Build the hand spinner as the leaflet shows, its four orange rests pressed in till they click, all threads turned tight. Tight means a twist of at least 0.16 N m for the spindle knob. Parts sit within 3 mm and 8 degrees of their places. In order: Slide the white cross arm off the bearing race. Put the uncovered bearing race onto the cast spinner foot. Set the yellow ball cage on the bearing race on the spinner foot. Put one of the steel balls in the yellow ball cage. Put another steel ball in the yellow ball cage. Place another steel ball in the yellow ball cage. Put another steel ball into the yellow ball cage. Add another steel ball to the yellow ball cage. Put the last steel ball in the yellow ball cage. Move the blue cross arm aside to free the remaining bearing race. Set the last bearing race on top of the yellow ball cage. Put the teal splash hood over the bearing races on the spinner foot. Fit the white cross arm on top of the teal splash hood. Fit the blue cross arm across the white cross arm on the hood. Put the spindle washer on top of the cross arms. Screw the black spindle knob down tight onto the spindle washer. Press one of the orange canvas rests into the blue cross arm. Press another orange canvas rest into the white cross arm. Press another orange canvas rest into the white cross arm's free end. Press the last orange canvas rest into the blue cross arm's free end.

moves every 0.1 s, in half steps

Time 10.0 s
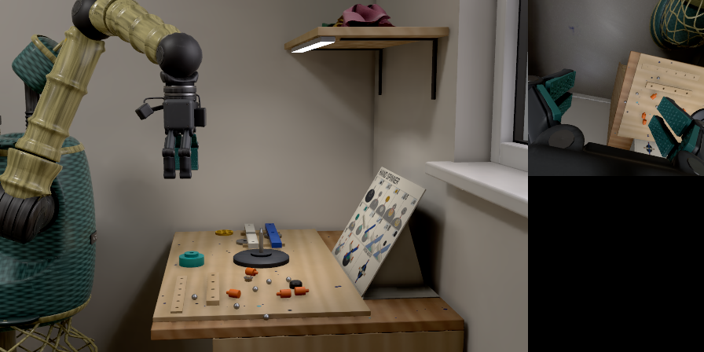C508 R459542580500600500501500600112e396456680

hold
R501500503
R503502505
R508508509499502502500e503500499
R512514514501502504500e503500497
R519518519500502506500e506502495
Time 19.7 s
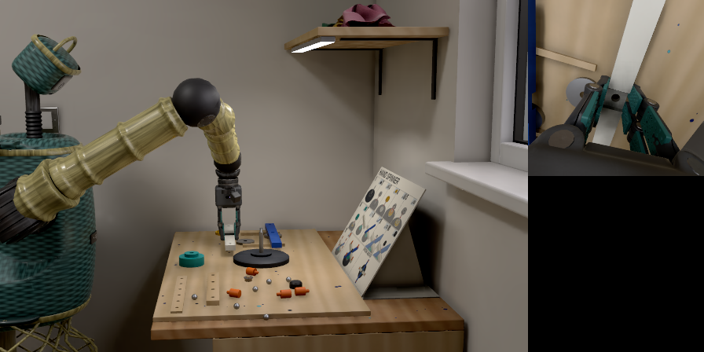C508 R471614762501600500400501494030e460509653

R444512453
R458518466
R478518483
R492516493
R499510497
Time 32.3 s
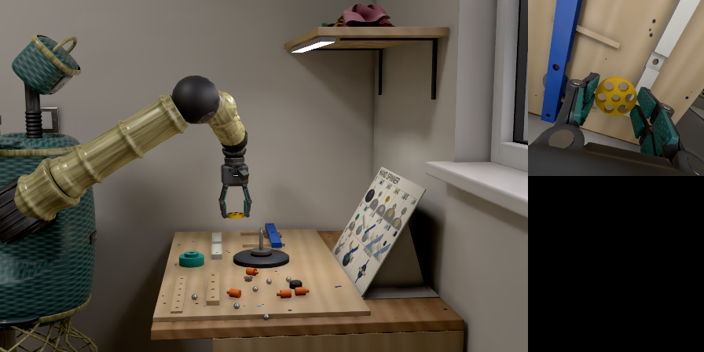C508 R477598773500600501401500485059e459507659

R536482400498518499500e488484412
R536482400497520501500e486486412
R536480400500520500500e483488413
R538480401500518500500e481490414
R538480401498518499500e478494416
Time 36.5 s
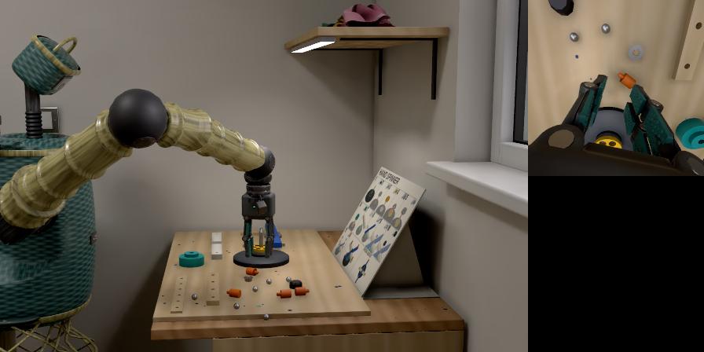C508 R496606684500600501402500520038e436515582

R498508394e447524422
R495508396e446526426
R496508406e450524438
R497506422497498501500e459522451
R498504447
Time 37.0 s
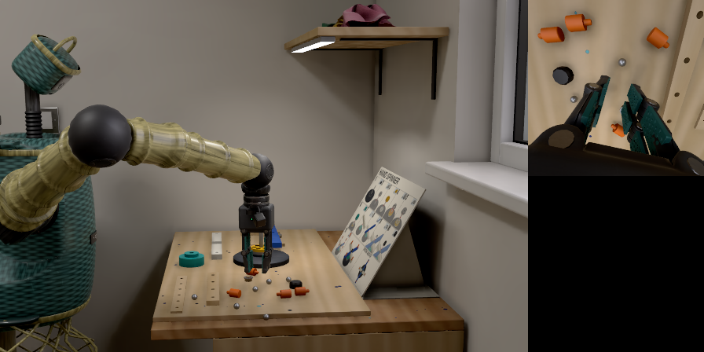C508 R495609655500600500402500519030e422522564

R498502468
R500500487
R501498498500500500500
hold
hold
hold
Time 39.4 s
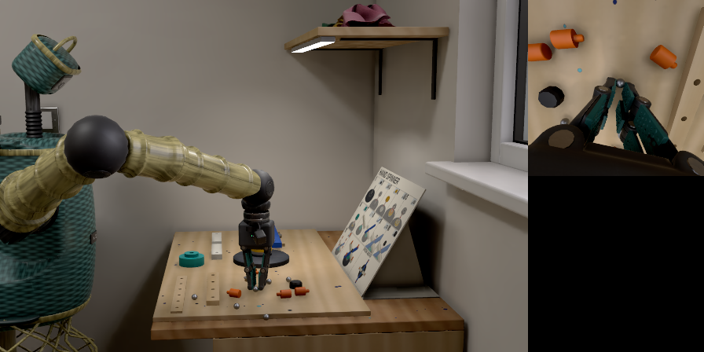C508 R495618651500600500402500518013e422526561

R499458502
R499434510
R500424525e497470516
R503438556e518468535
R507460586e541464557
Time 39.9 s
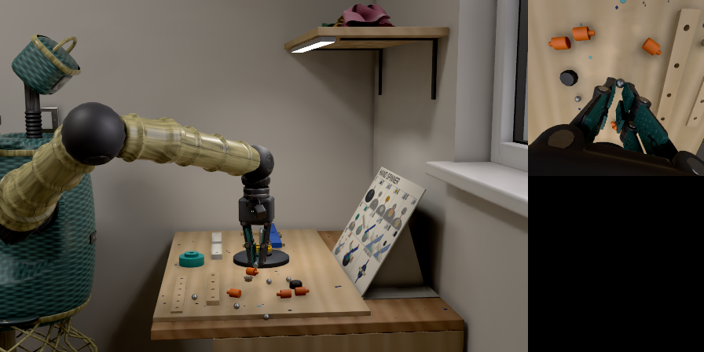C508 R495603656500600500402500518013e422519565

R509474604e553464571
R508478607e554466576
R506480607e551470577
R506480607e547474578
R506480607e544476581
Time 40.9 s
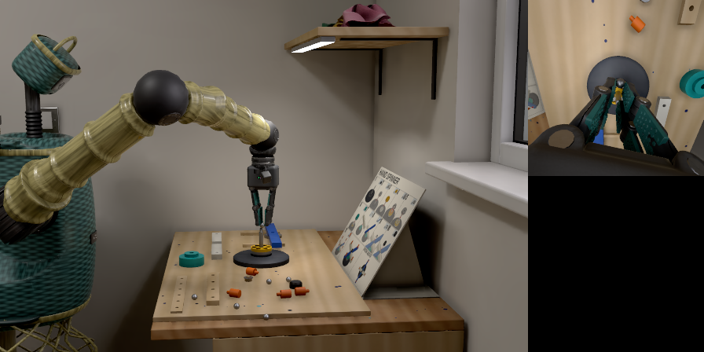C508 R499591710500600499402500519013e447504610

R506500582e526498569
R504522560e526508552
R502548532e523518528
R501560511e519522512
R500550500e512520502
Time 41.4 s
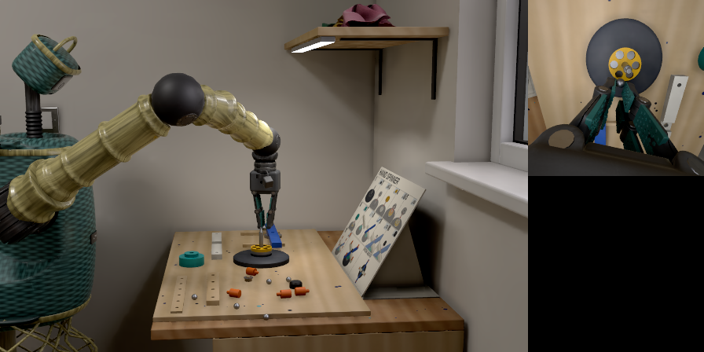C508 R501597727500600500402500519013e453507622

R499532497e508514500
R500516500
R500504500
hold
hold
hold
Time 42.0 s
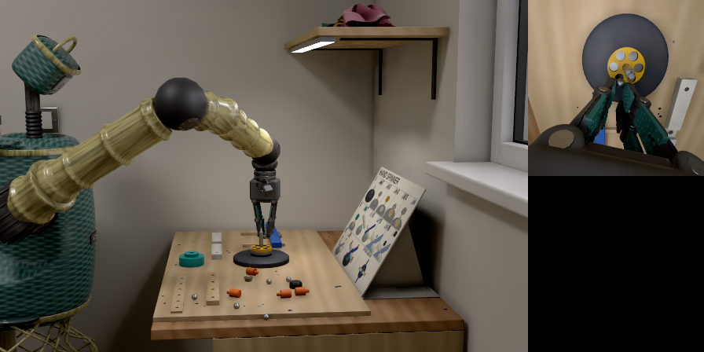C508 R501603727500600500402500519013e454509622

hold
R500514500
R502526501
R502528501
R500520500500500500510
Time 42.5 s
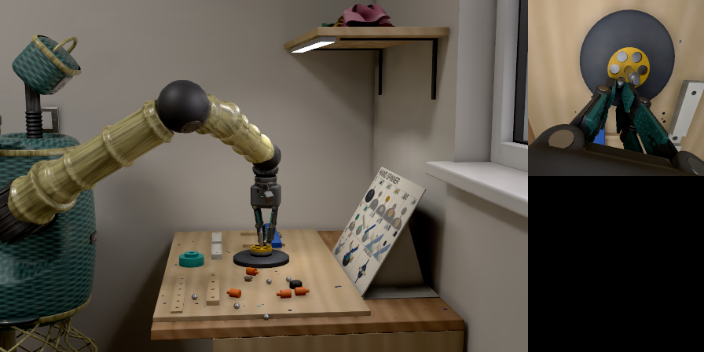C508 R501608727500600500402500519013e455510623

R498512499500500500508
hold
hold
hold
hold
R500480500
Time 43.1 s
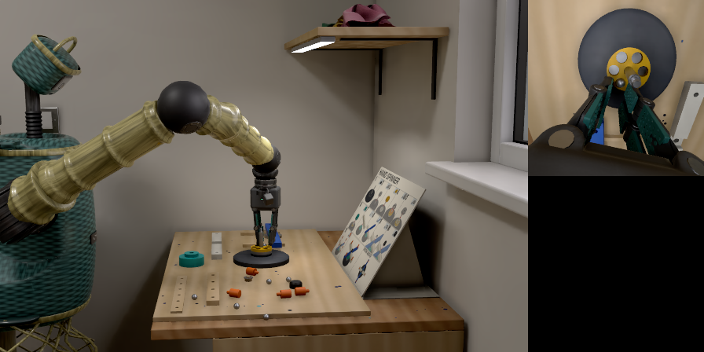C508 R501609727500600500402500519021e456510623

R500458500e490488493
R499432502e484478491
R498418499e479470493
R497414495500502500500e476466490
R493426487498504499500e475470486
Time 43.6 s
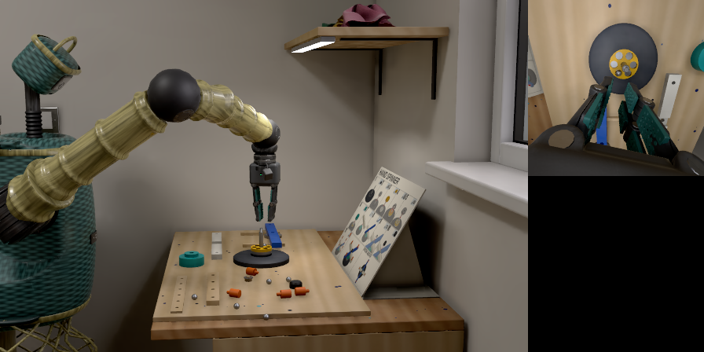C508 R500591726500600500402500520021e451504621

R484456464496512501500e471476472
R471490440495520503503e468482456
R462510421495524503503e464486442
R459518412493526502500e462488435
R458522407492528504500e460490435
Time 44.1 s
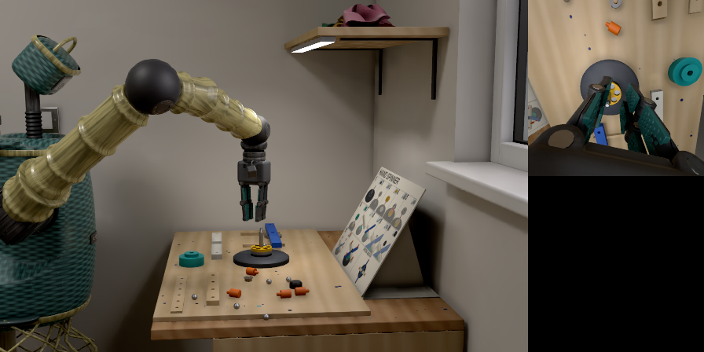C508 R491589707498600496408500539024e442499608

R457522409492528504500e458492434
R455524408492528504500e458496434
R456524406492528504503e455500436
R456522406494528506500e453504435
R456522406494528506500e451506434
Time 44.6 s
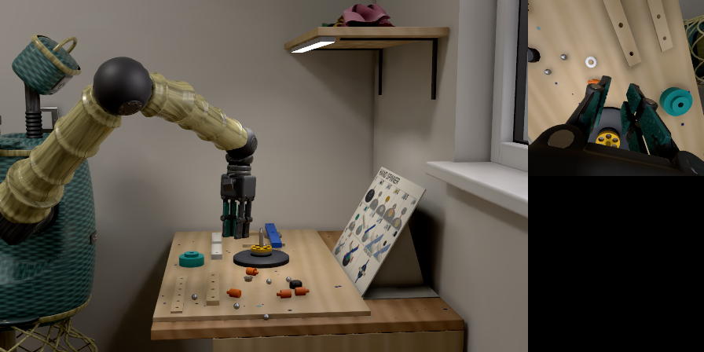C508 R481594685494599492420500560027e429499590

R455522408494530506500e451508434
R457522409492530504500e449512436
R457522409494528506500e447516435
R456522406494528506503e443520434
R456524406494528506500e441524433
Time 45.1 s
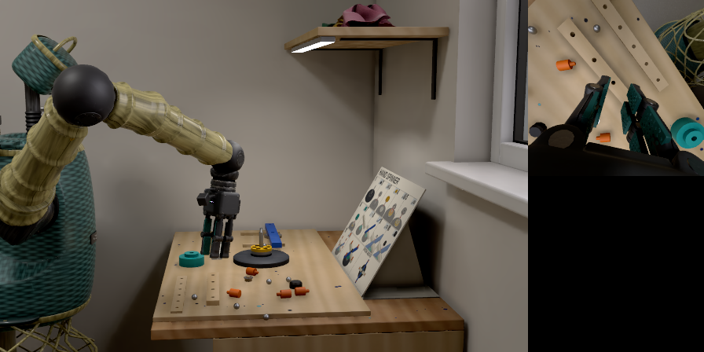C508 R468601657485598490441500581030e415503571

R458522407494528506500e439530433
R457522409496528507500e436534432
R457522411496528507500e436538436
R464520422496524507500e442536444
R472516437496520505500e452534458
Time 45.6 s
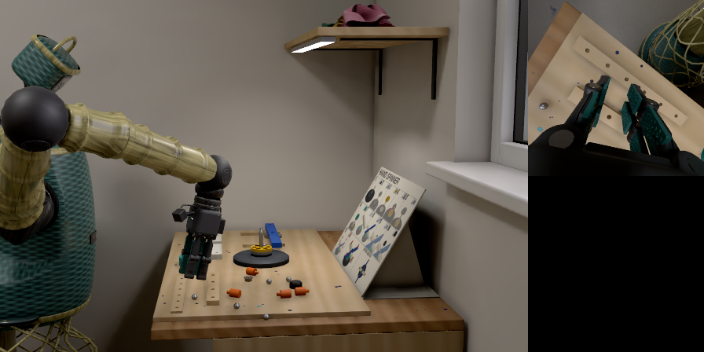C508 R457607635478597492462499592030e397512553

R480510458497514503500e467524473
R487504475497508503500e480514483
R495502488
hold
R500500500
hold
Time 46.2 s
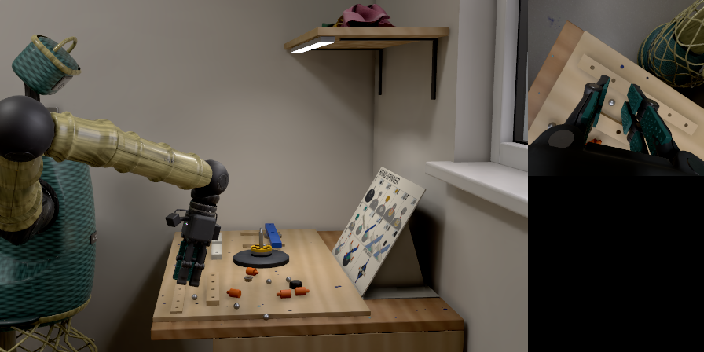C508 R454608630476597492467500594030e392517549

R499500502
R499510502
R500524500
R500532500
R499534502
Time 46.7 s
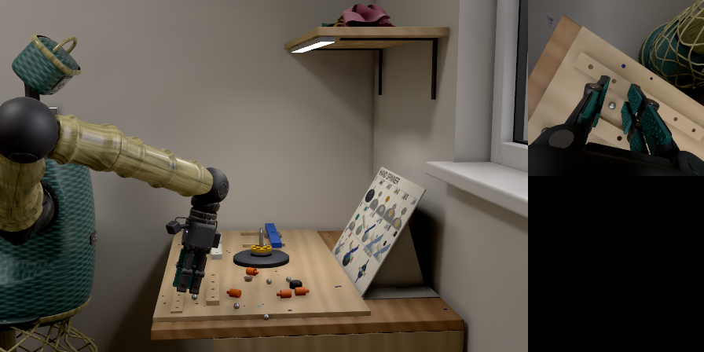C508 R454613630475597491467500594030e394517549

R499526502
R500518500
R500508500
hold
R499500502500500500480
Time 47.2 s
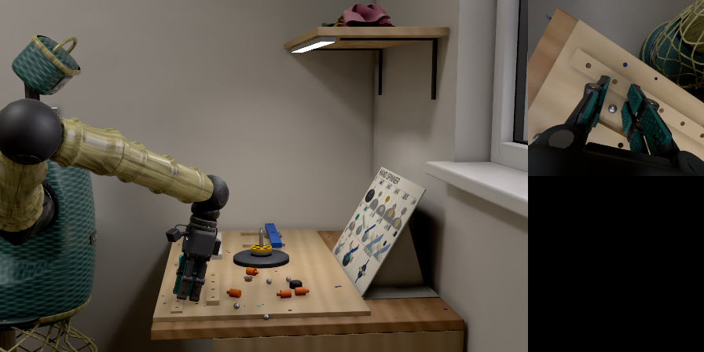C508 R454617630475597492467500594030e395518549

hold
hold
hold
hold
hold
R503482505e498498499
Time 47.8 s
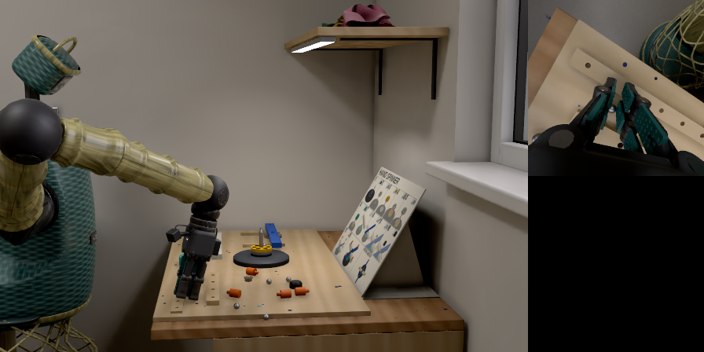C508 R454617630475597492467500594013e395518549

R505466516501500498500e500488506
R515468545501500496500e523472526
R528478572502500494500e548460547
R536486591502500492500e564458562
R538490598503500490500e567460567
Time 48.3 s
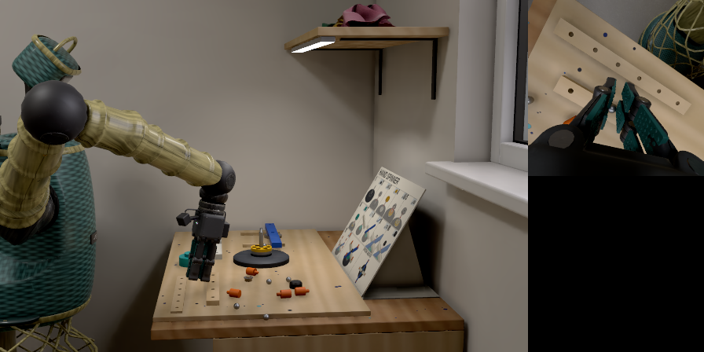C508 R460610643479597492467501594013e404510559

R537490602505500491500e566464569
R537490602505502491500e564468570
R539490602505502491500e561470574
R537490602505500491500e558474575
R540490601505500491500e554476576
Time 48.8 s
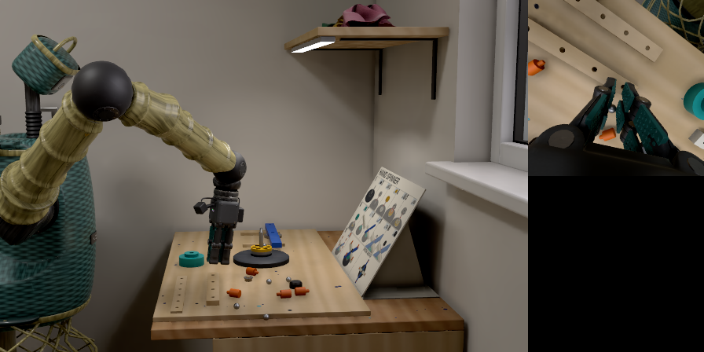C508 R471607673487599495467501594013e422501579

R540490601505500491500e551480577
R539490602505500491500e549482578
R537490602505500491500e546484580
R537490602505500491500e544486581
R538490598505500491500e540490580
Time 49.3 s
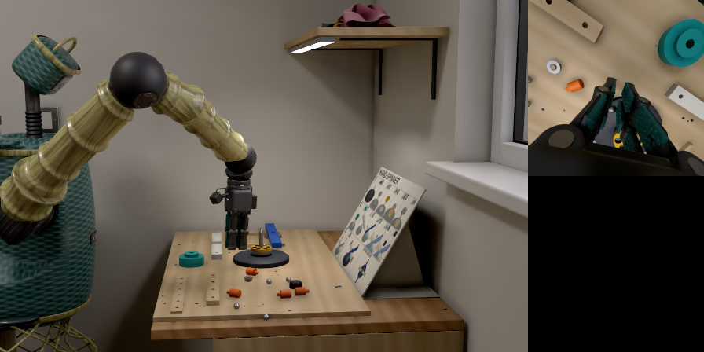C508 R481605700495600498467500594013e435496602

R535490589505500491500e532492571
R529492574502502492500e525494560
R519494552502502494500e518498543
R513496533503500497500
R506498514
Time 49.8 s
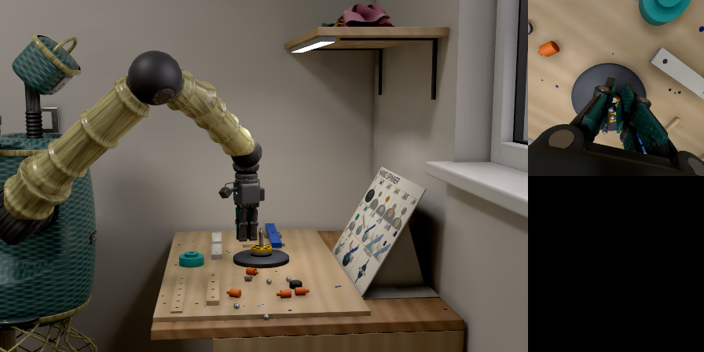C508 R487603715499600500468500595013e442495616

R501498503501500498500
R500500500
hold
hold
hold
R501500498
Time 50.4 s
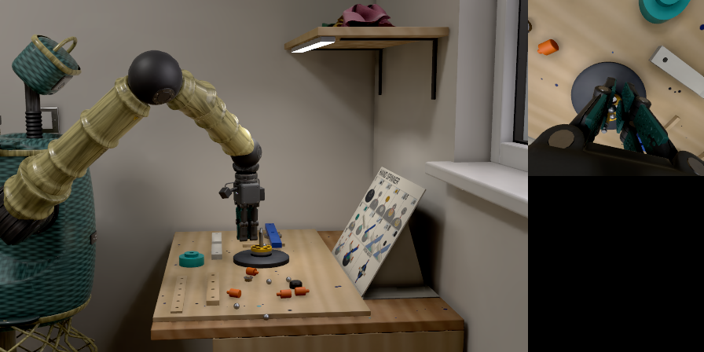C508 R487603715500600500468500595013e442494617

hold
hold
hold
R498512499
R497524501
R497528501
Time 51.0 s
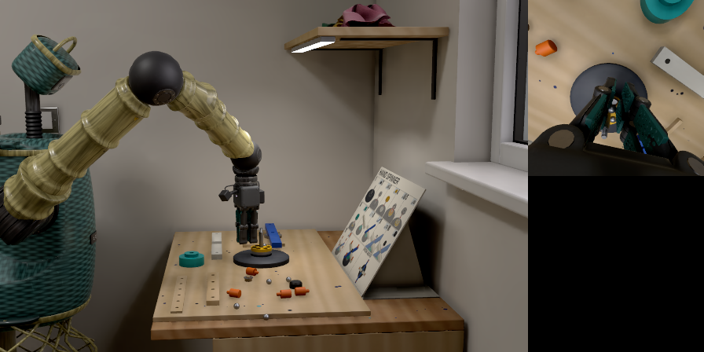C508 R487606715500600500468500595013e442495617

R499522502500500500510
R499510502500500500508
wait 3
R500500500
hold
hold
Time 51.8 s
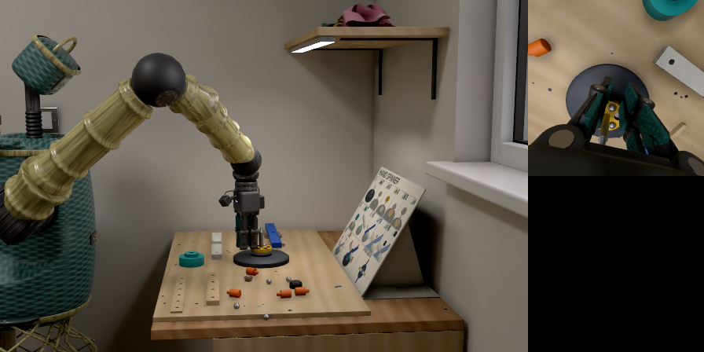C508 R487609715500600500468500595021e443496618

hold
R500486494e496500486
R500476481500502500500
R500480454500506500500
R500494427500512500503e469500440
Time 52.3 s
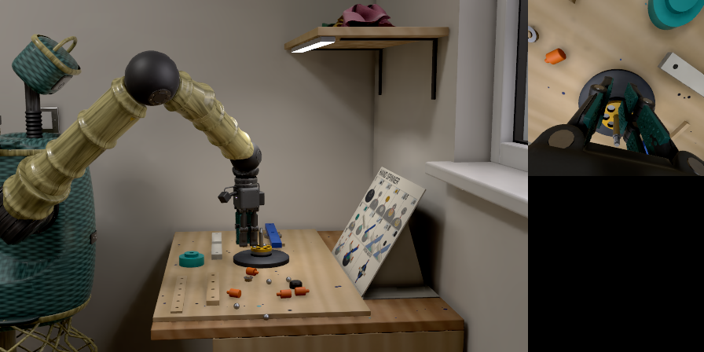C508 R487606710500600500470500595021e440495613

R502502408500514500500e463506423
R503504396500514500500e461508418
R502502394500516500500e456508419
R501504396500516500500e453510422
R501506396498516499500e452514426
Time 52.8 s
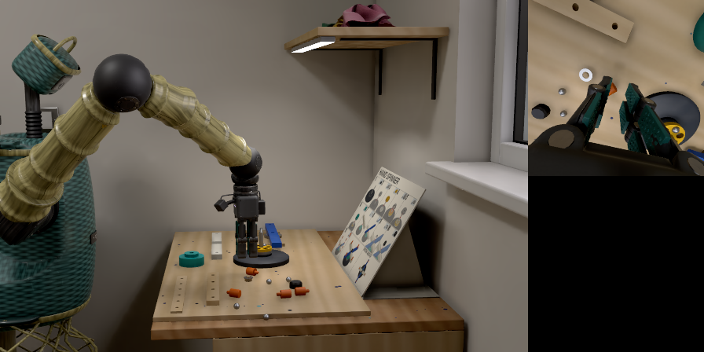C508 R488607680500600501485499599024e429497591

R502504394498516499503e449516427
R502502394497514501500e449518429
R501502396497514501500e448520431
R503504396498516499500e447522435
R503504396498516499503e446522437
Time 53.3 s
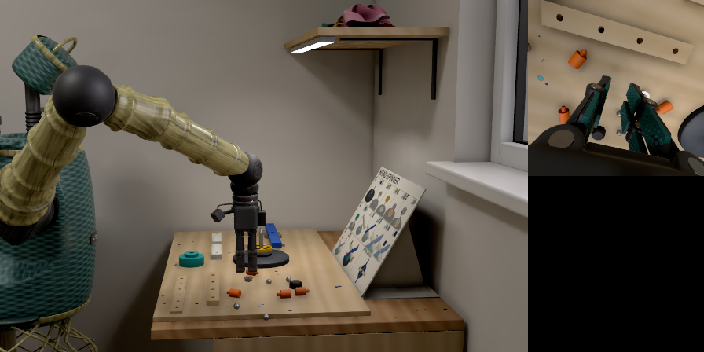C508 R488608654500600500498500600027e415503571

R501504396500516500500e446526439
R502504394500516500500e445528443
R502504394497516501500e446530445
R503502398497514501500e449532450
R504502409498512499500e454528458
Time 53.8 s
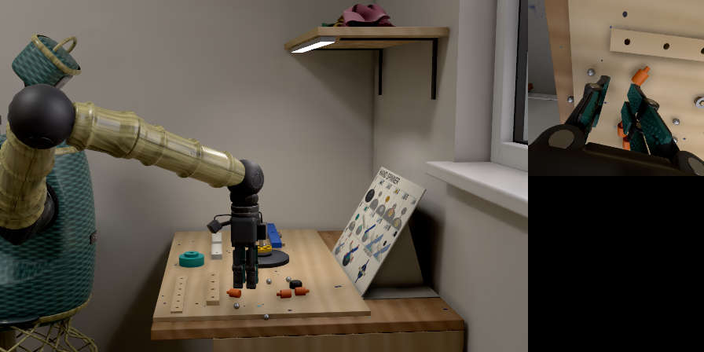C508 R488609624500600501513499599030e400512555

R503502423498512499500e462524467
R502500448
R501500469498504499500
R502498488
R501498496498502499500
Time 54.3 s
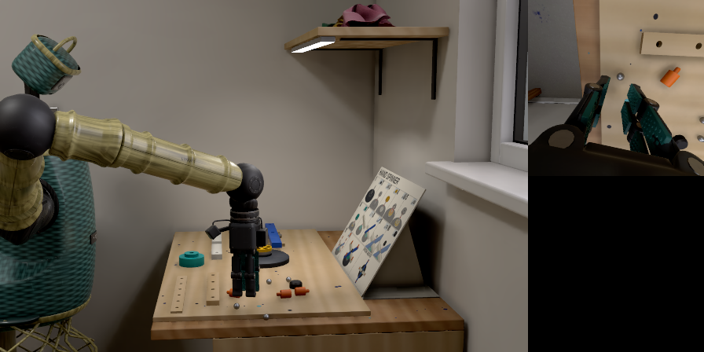C508 R489610613500600501518499598030e393516550

hold
hold
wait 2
R499498504
hold
hold
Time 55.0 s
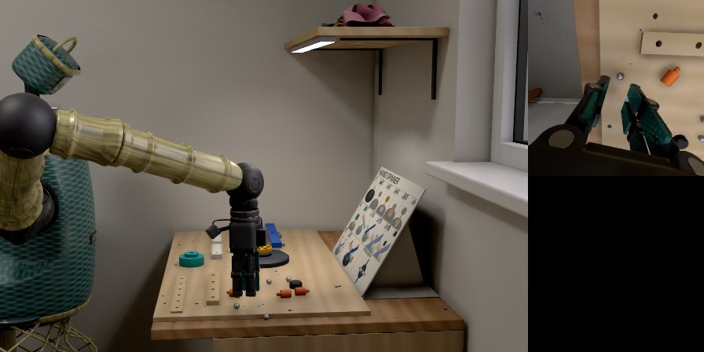C508 R489609613500600500519500598030e393515550

hold
R499512502
R499524502
R499532502
R499534502e513512500
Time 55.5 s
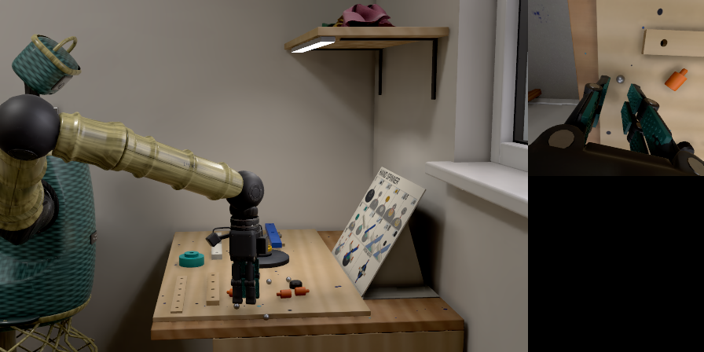C508 R489614614500600500519500598030e395516550

R499526502e511512499
R499518502500500500500e507510498
hold
hold
R500498500500500500480
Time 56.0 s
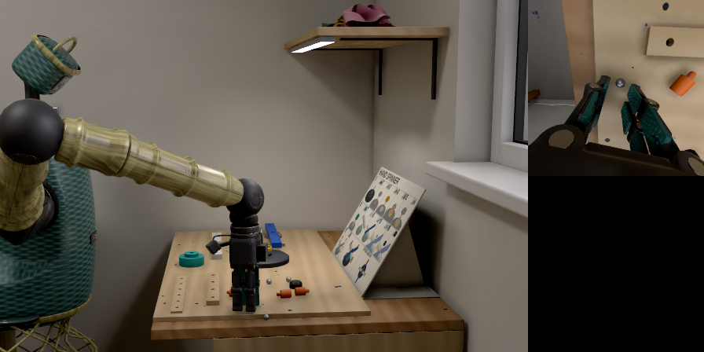C508 R489618614500600500518500598030e396518550

hold
hold
hold
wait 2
R500482506
R503464518
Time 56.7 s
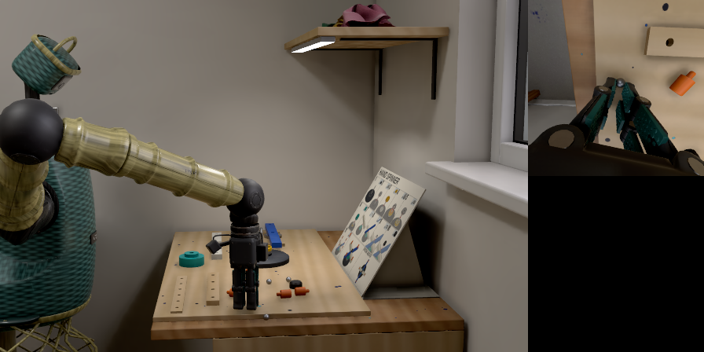C508 R489617614500600500518500598013e396517550

R508460547
R512468575e539462542
R517476593e553462552
R519476600e555462557
R518474602e555462564
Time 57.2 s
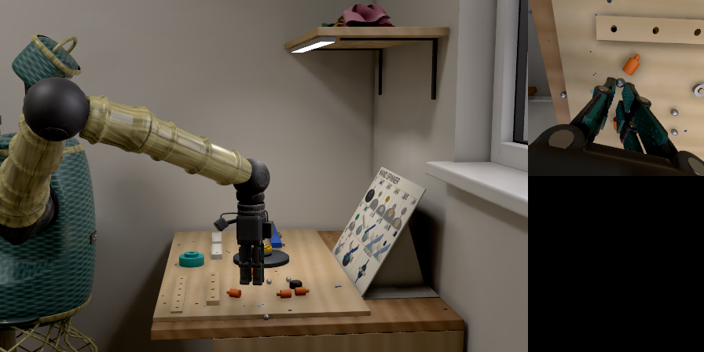C508 R492609633500600499518501598013e406507562

R518474602e553464565
R518476602e552468567
R518476602e550470568
R518474602e547472569
R516476602e547474571
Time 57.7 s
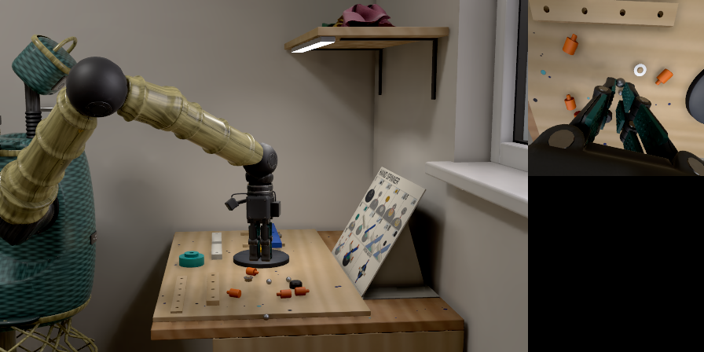C508 R497602661500600500519501598013e421498581

R516476602e544476573
R518474602e542480574
R518476602e541482576
R518476602e539484577
R519476600e536486578
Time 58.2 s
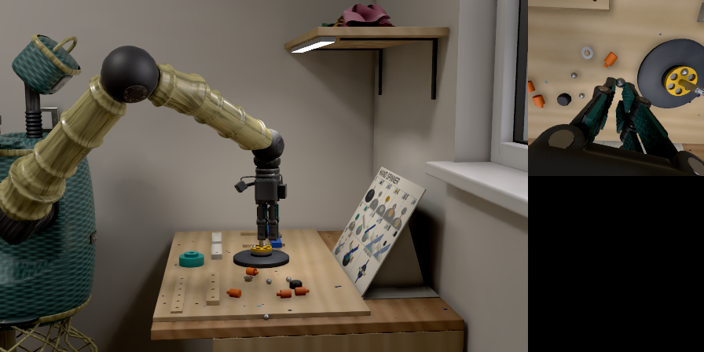C508 R502595688500600499519501598013e432492602

R517476600e534490578
R517476600502502501500e530492577
R517480593e529494574
R514500576e527502561
R510526554501500498500e525512546
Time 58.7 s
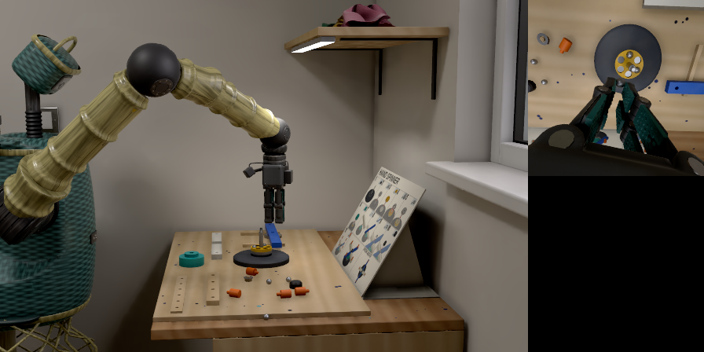C508 R507591713499600500519501598013e441491622

R506550527e523518526
R501558509e520520510
R497548501e516516503
R499532497
hold
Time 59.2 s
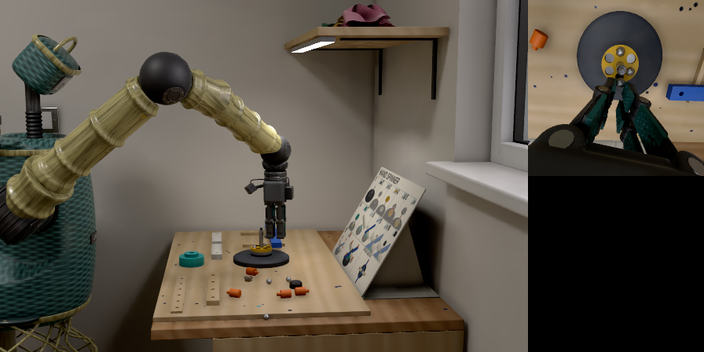C508 R508603716500600500519500598013e446495627

R498504499
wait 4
R500500500
hold
hold
R500512500
R500524500
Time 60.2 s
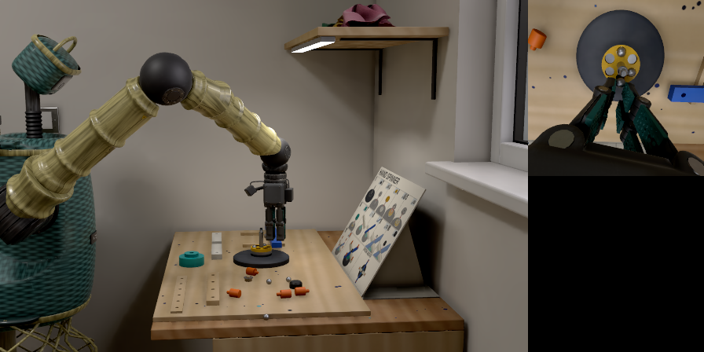C508 R508603716500600500519500598013e446495627

R500528500
R500522500500500500510
R498510499500500500508
hold
hold
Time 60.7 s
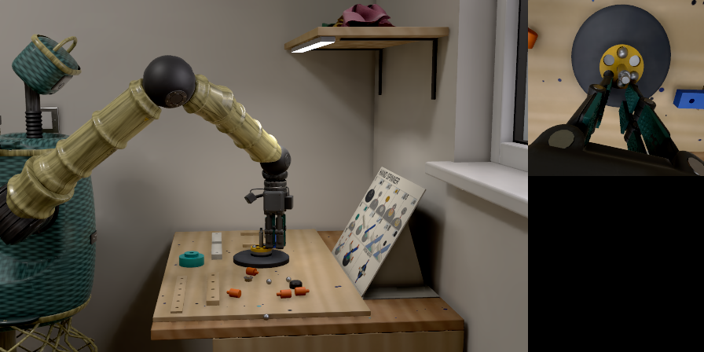C508 R508609716500600500519500598023e447497628

hold
hold
hold
R499500502
hold
hold
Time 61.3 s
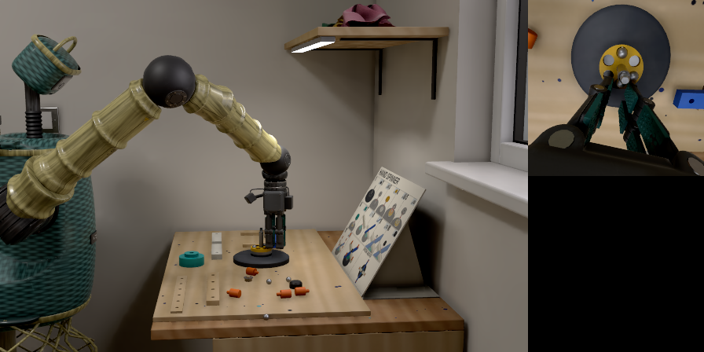C508 R507609716500600500519500598021e447497628

hold
R500486494500502500500
R501474484500504500503e489492482
R502476459500512500503e482492465
R504492434500522500504e477492453
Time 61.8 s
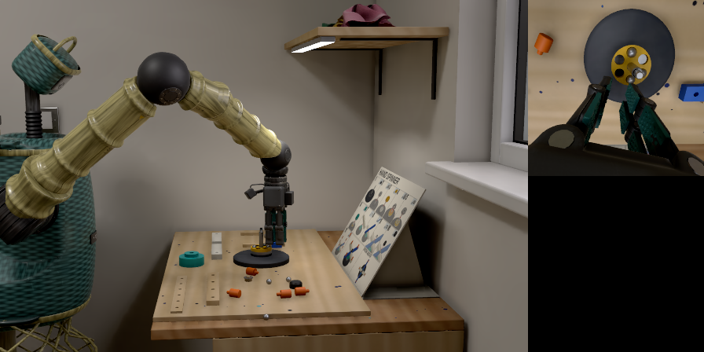C508 R508605710500600500526500597026e445495624

R505498411500528500500e470490442
R505496403500530500503e465490437
R505496399500530500500e463492436
R507498397500532500500e462494440
R506498401500532500500e463494444
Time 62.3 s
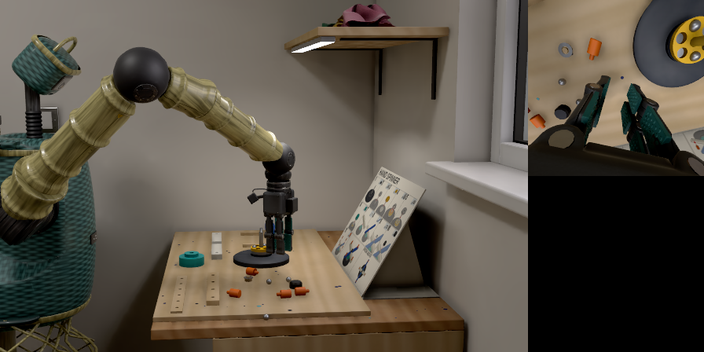C508 R509605684500600501552499585029e436493607

R504500407498528499500e468496450
R504506426498522499500e477500461
R502518446497518501500
R501522471
R500520492
